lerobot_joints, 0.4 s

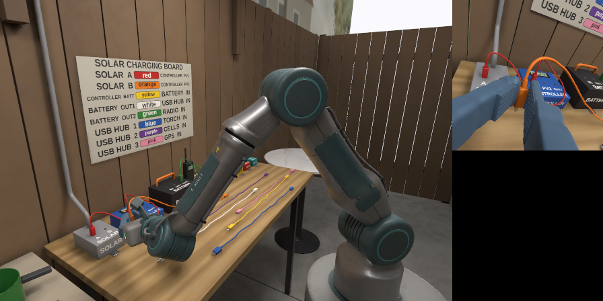R joints -54 31 115 -105 65 -36, 557 348 134, 96 -18 -23, -17 -98 3, 12. Torso joints 26. Base. Camera -73 662 513, 64 -72 -27, -74 -67 0
{"j1.pos": -53.5, "j2.pos": 30.9, "j3.pos": 115.0, "j4.pos": -104.8, "j5.pos": 64.8, "j6.pos": -35.6, "grip.pos": 13, "t1.pos": 25.7, "forward.pos": 0.0, "left.pos": 0.0, "turn_left.pos": 0.0}

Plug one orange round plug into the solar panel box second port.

{"j1.pos": -47.7, "j2.pos": 41.7, "j3.pos": 106.0, "j4.pos": -118.6, "j5.pos": 68.1, "j6.pos": -31.0, "grip.pos": 0, "t1.pos": 25.7, "forward.pos": 0.0, "left.pos": 0.2, "turn_left.pos": 0.0}
